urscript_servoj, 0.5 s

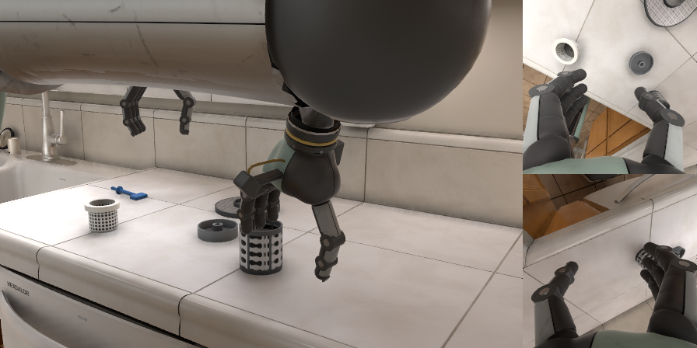R joints 30 87 -23 134 -76 9 53, 396 -309 122, 18 33 -93, 6 94 35, 97, tips 0 -59 145, 23 56 147, 0 56 147, -23 56 147. L joints 134 20 -127 103 -62 36 -64, 522 117 217, -1 0 -100, 61 -79 0, 72, tips 0 47 146, 23 -42 147, 0 -42 147, -23 -42 147. Torso joints 822. Base. Camera -108 -718 357, 72 66 -22, 67 -74 0
servoj([0.5285, 1.5124, -0.3959, 2.3474, -1.3223, 0.1509, 0.9262]) # right
rq_move(58) # right
set_thumb([0.000, -0.059, 0.145]) # right
set_index([0.023, 0.056, 0.147]) # right
set_middle([0.000, 0.056, 0.147]) # right
set_ring([-0.023, 0.056, 0.147]) # right
servoj([2.3387, 0.3467, -2.2195, 1.7995, -1.0745, 0.6221, -1.1086]) # left
rq_move(110) # left
set_thumb([0.000, 0.047, 0.146]) # left
set_index([0.023, -0.042, 0.147]) # left
set_middle([0.000, -0.042, 0.147]) # left
set_ring([-0.023, -0.042, 0.147]) # left
set_torso([0.822])
set_base([0.000, 0.000, 0.0000])

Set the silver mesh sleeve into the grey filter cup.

servoj([1.1518, 1.3322, -0.9785, 2.3026, -1.4495, 0.0904, 1.0566]) # right
rq_move(57) # right
set_index([0.023, 0.056, 0.146]) # right
set_middle([0.000, 0.056, 0.146]) # right
set_ring([-0.023, 0.056, 0.146]) # right
servoj([2.3118, 0.3832, -2.2394, 1.7860, -1.0889, 0.5947, -1.0147]) # left
rq_move(115) # left
set_thumb([0.000, 0.045, 0.145]) # left
set_index([0.023, -0.043, 0.147]) # left
set_middle([0.000, -0.043, 0.147]) # left
set_ring([-0.023, -0.043, 0.147]) # left
